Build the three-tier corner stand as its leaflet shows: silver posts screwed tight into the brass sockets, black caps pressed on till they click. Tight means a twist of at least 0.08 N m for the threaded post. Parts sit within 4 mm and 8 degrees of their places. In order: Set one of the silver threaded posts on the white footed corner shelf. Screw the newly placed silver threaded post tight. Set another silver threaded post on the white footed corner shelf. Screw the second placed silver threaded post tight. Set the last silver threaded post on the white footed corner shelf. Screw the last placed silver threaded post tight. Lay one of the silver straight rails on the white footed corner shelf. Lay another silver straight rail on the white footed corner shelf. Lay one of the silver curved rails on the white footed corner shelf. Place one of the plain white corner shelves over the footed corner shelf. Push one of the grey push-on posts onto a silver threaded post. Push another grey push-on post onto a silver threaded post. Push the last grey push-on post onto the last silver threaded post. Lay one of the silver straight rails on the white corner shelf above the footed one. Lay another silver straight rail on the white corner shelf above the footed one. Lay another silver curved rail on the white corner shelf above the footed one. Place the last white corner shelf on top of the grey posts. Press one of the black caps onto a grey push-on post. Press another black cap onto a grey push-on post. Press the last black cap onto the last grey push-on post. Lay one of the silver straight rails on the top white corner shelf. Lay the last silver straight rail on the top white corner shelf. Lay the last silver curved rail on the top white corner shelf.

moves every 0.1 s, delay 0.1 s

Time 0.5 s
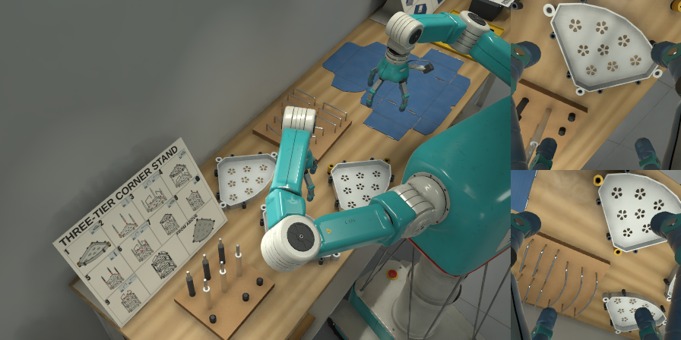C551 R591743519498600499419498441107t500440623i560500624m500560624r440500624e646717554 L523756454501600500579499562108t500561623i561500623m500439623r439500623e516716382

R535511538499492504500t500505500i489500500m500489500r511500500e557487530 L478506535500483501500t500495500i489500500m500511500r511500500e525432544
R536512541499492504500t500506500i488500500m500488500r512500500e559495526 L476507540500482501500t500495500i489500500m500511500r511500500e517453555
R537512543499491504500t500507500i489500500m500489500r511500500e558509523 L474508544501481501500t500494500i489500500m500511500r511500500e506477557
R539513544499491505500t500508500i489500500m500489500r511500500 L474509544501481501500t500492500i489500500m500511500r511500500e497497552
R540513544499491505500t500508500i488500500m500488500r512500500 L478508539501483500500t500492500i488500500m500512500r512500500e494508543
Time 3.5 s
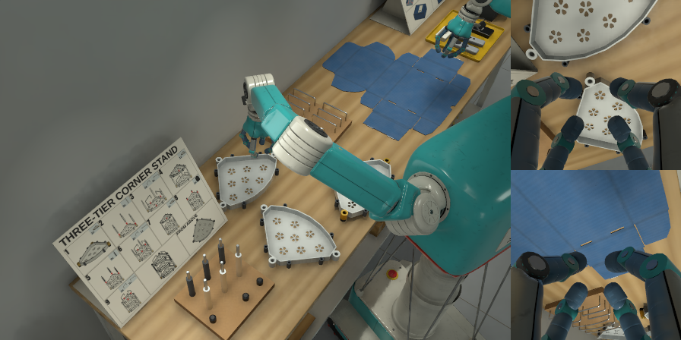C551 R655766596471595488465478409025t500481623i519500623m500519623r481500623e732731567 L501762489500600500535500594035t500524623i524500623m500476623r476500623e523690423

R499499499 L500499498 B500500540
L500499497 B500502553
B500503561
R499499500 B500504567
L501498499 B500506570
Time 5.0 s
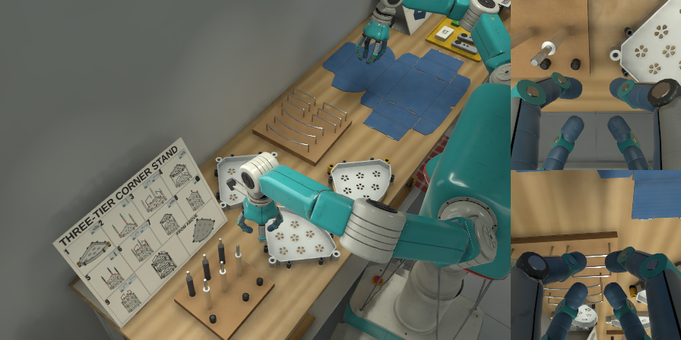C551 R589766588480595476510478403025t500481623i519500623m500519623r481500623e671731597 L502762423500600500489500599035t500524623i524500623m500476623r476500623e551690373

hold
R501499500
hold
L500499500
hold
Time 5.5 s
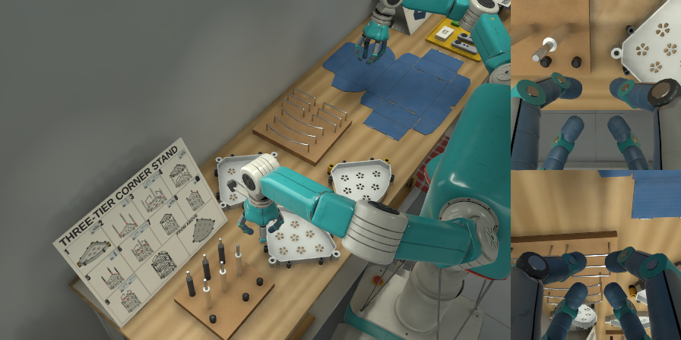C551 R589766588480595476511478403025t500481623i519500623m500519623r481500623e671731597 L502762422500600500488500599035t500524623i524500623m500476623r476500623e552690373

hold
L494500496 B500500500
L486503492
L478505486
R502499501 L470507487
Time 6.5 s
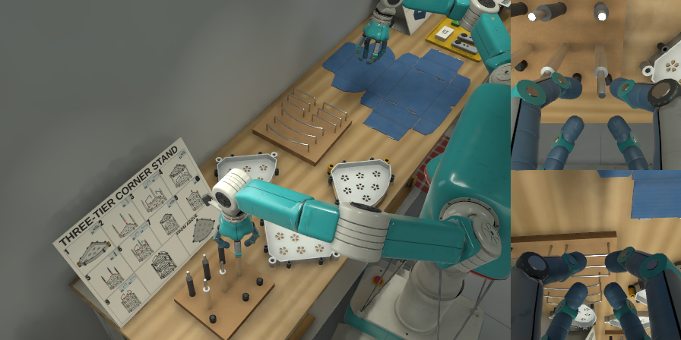C551 R589766588480595476511478403025t500481623i519500623m500519623r481500623e671731597 L487766415500600500488500599035t500524623i524500623m500476623r476500623e547697377

R500500499 L501498499
R500499499
R500498499 L501499498
R499498499 L502499497
L502499497
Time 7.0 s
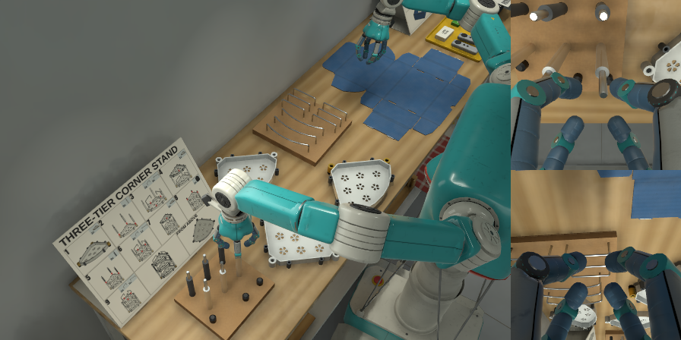C551 R589766588480595476511478403025t500481623i519500623m500519623r481500623e671731597 L487766414500600500488500599035t500524623i524500623m500476623r476500623e546697376

hold
hold
hold
hold
Le499505496
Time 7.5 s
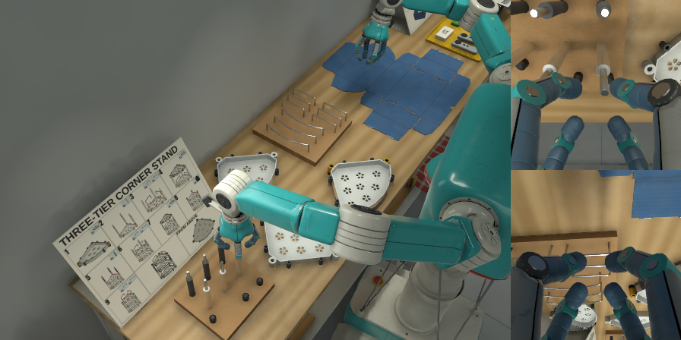C551 R589766588480595476511478403025t500481623i519500623m500519623r481500623e671731597 L488767414500600500488500599035t500524623i524500623m500476623r476500623e547697375

Le497510492
Le497511491
Le497511492
R501499500 Le497510493
hold
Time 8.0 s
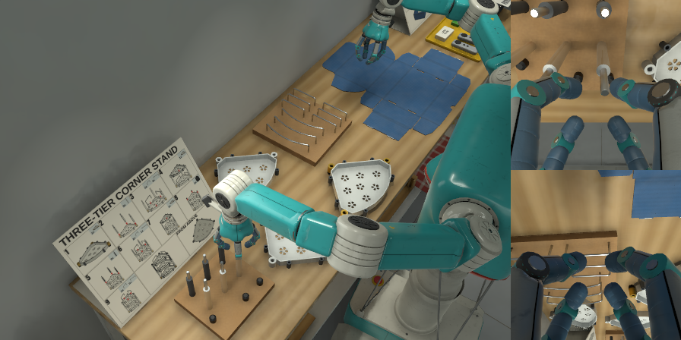C551 R589766588480595476511478403025t500481623i519500623m500519623r481500623e671731597 L488767414500600500488500599035t500524623i524500623m500476623r476500623e545701372

hold
hold
hold
L500499501
R500498499 L500499503 B500500503
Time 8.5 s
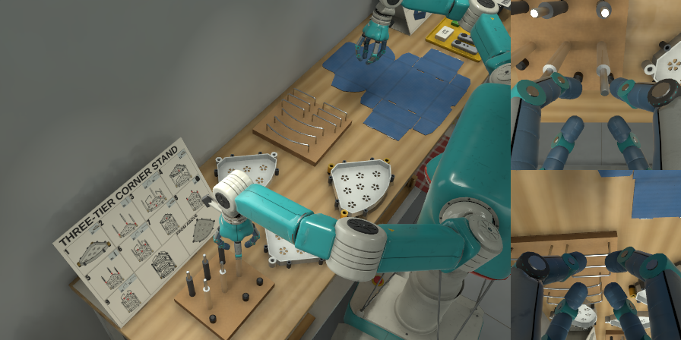C551 R589766588480595476511478403025t500481623i519500623m500519623r481500623e671731597 L488767414500600500488500599035t500524623i524500623m500476623r476500623e545702371

R497499498500499500500 L500499505 B500500508
R494499497 L500499505500501500500 B500500513
R492498495500498500500 L500499502 B500500516
R495497496 L500498501 B500501514
R500499498 L500498503
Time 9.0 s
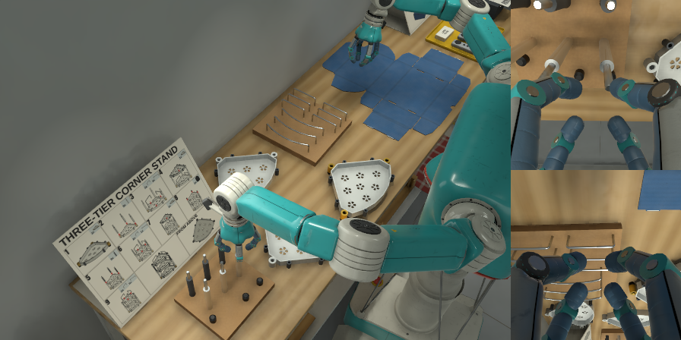C551 R582766585481595475516478404025t500481623i519500623m500519623r481500623e665731598 L488767411500600500486500599035t500524623i524500623m500476623r476500623e547702371

R505499502500501500500 L499498507500502500500
R508499503500502500500 L498498508
R507498502 L499499506
R504498500 L499499504500501500500
R502498500
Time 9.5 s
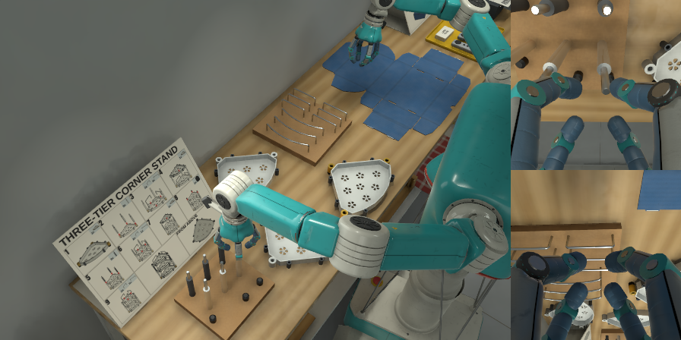C551 R583766585481595475515478404025t500481623i519500623m500519623r481500623e665731599 L488767413500600500487500599035t500524623i524500623m500476623r476500623e547703373

R502499500
L501499500
hold
hold
B500500500
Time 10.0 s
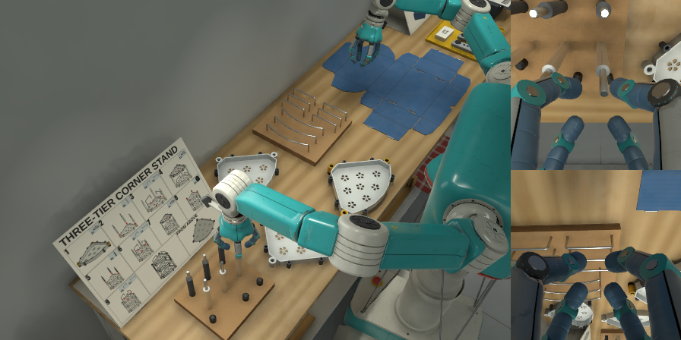C551 R584766585481595475515478404025t500481623i519500623m500519623r481500623e665731599 L488767414500600500488500599035t500524623i524500623m500476623r476500623e546703373

L501498499
L500496497
L499493494499499501500
L499490491499498502500
L499487488498498503500
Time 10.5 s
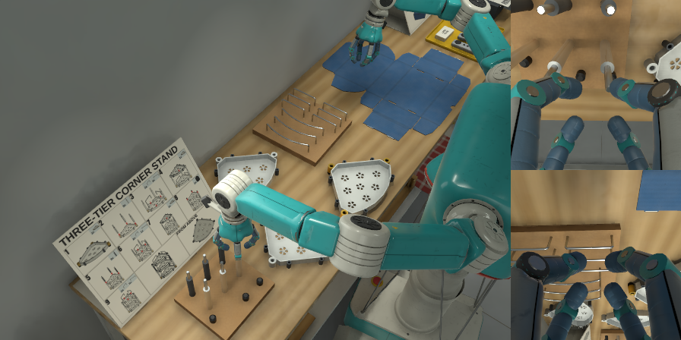C551 R584767585481595475515478404025t500481623i519500623m500519623r481500623e665731599 L487765412499600499487501599035t500524623i524500623m500476623r476500623e547702373

L499484485498498503500e507490494
L498482482498497504500e508488493
L498480479498496504500e509489490
L499478476497496504500e510489488
L501477473497496504500e512489486
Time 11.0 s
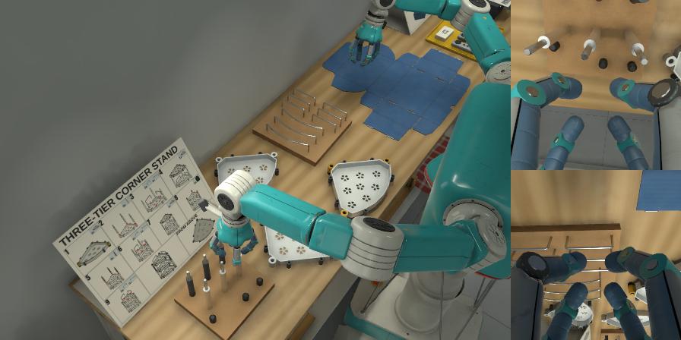C551 R584766585481595475515478404025t500481623i519500623m500519623r481500623e665731599 L486756402493600495481504598035t500524623i524500623m500476623r476500623e551697368

L502477470498495504500e514489484
L503477469498494504500e514491483
L505478468498493504500e515492481
L506480466499493504500e516494480
L508483466499493503500e516496479
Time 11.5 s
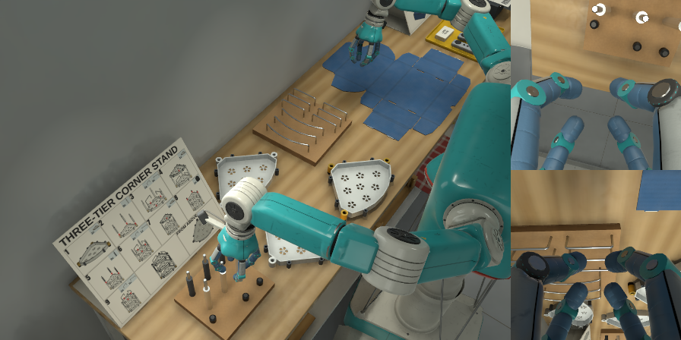C551 R584766585481595475515478404025t500481623i519500623m500519623r481500623e665731599 L488745386486599490470505595035t500524623i524500623m500476623r476500623e559692359

L510487467500493502500e516499479
L511490468501493501500e515502478
L512494470501494501500e514505478
L512499473502494500500e513507479
L512504477503495499500e511511479
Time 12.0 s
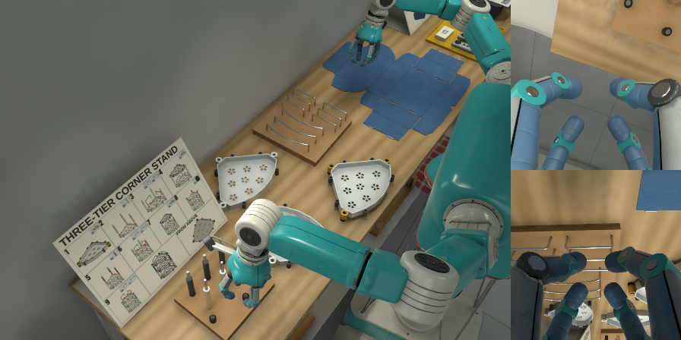C551 R584766585481595475515478404025t500481623i519500623m500519623r481500623e665731599 L494740369484598490458503591035t500524623i524500623m500476623r476500623e568692347

L512507481503496498500e509513481
L511510486504497498500e507515482
L511514492504498497500e504518484
L509516497504499497500e501519487
L508517503504501497500e498520489
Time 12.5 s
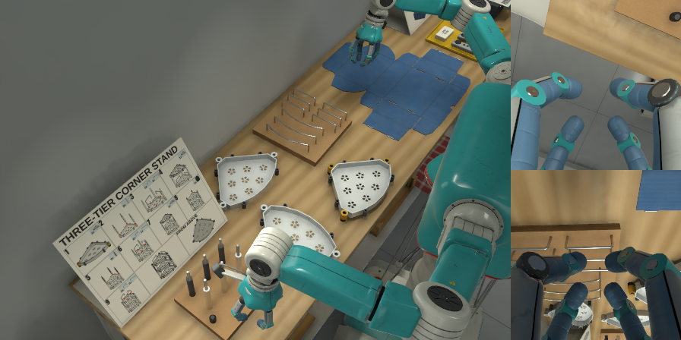C551 R584767585481595475515478404025t500481623i519500623m500519623r481500623e665731599 L500747361489599497453498588035t500524623i524500623m500476623r476500623e572700337

L507517508503502496500e495520492
L507517513503503496500e492520495
L506517516503504496500e491519497
L504514521503505497500e490518499
L504513525502507497500e487517502
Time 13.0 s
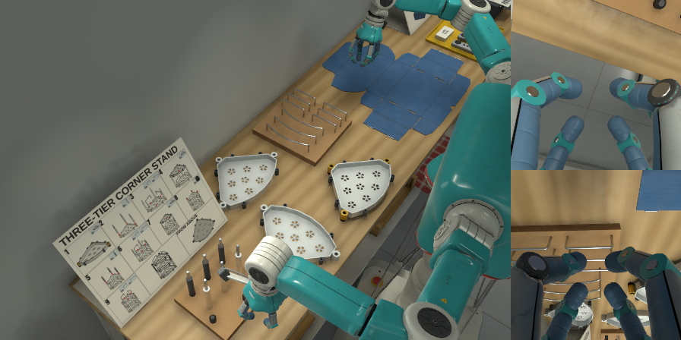C551 R584767585481595475515478404025t500481623i519500623m500519623r481500623e665731599 L503756368495600503458495590035t500524623i524500623m500476623r476500623e570711333

L504512525501507497500e486515504
L503508526501507498500e486512506
L503506526500507499500e487510507
L504505525500507499500e487508508
L504503524500507499500e487506509
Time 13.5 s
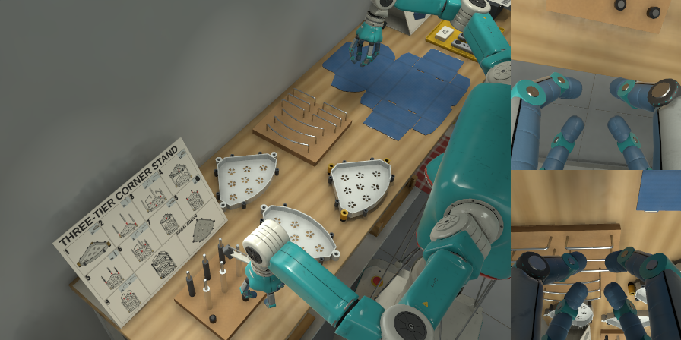C551 R584767585481595475515478404025t500481623i519500623m500519623r481500623e665731599 L504762382500600504470496595035t500524623i524500623m500476623r476500623e562718335

L504501522499507499500e488505509
L504500520499506500500e489504509
L503500519499506500500e490501509
L503499516499505500500
L503498513499504501500
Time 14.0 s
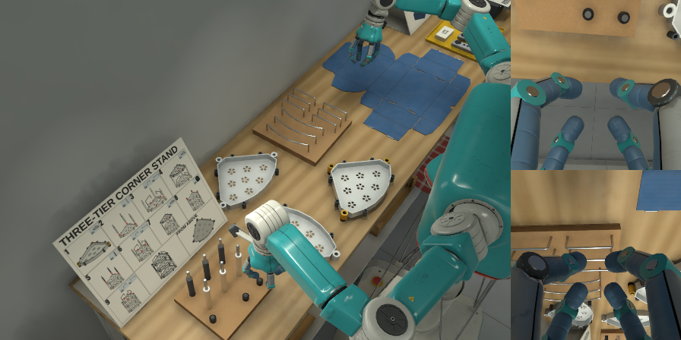C551 R584766585481595475515478404025t500481623i519500623m500519623r481500623e665731599 L505763394501600502482498598035t500524623i524500623m500476623r476500623e555721340

L503499510499504501500e495500505
L503499508499503500500e496497505
L502498506e497500503
L501498503500501500500e499500501
hold
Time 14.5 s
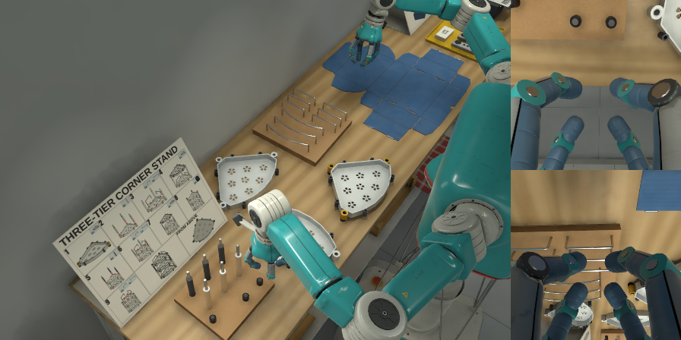C551 R584766585481595475515478404025t500481623i519500623m500519623r481500623e665731599 L506763399501600500487500599035t500524623i524500623m500476623r476500623e552721343

hold
hold
hold
hold
L500498500
L500498501
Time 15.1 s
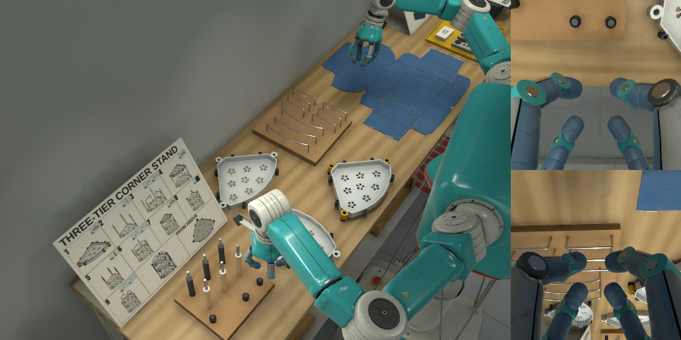C551 R584766585481595475515478404025t500481623i519500623m500519623r481500623e665731599 L506763399501600500488500599035t500524623i524500623m500476623r476500623e552720343

hold
hold
hold
B500500493
B500500480
